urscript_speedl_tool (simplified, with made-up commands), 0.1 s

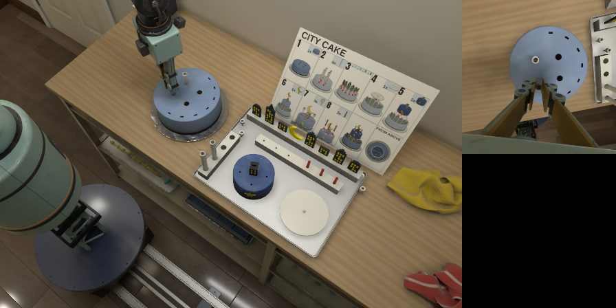R -213 901 737, 0 100 0, 55 0 -83, 15. Base. Camera 1044, -2 88 47, 100 3 0

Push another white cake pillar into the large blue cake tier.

speedl(in_tool([-0.001, 0.002, 0.015, 0.00, 0.00, 0.00]), a=5)
rq_move(235)
set_base([0.000, 0.000, 0.00])
